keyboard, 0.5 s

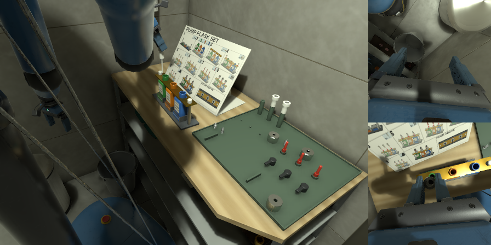R -83 309 903, 43 88 19, 41 0 -91, 26. L -579 684 842, 0 100 0, -92 0 40, 94. Base. Camera 1290, 2 61 79, 100 -2 0

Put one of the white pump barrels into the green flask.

R> d11 f38 w5 x11
